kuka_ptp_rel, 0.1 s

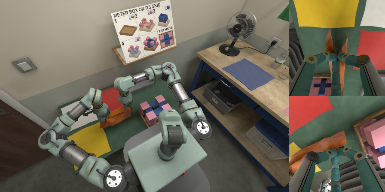R joints 102 14 -95 100 134 -104 -92, 454 1 171, 0 0 -100, -86 -51 0, 0, tips 0 -7 145, 8 4 145, -8 -1 144. L joints 88 38 -75 112 -134 130 58, 452 169 171, 0 0 -100, 86 50 0, 1, tips 0 10 144, 7 -4 141, -4 -5 145. Torso joints 324. Base. Camera -52 143 993, 51 -29 -81, -49 -87 0

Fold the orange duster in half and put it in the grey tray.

R: PTP_REL {A1 -0.14, A2 -0.19, A3 0.16, A4 -1.72, A5 -0.29, A6 -0.52, A7 -1.20}
R: GRIP(25.3)
L: PTP_REL {A1 0.38, A2 -0.45, A3 -0.36, A4 -1.46, A5 -0.67, A6 -0.77, A7 -0.68}
L: GRIP(17.2)
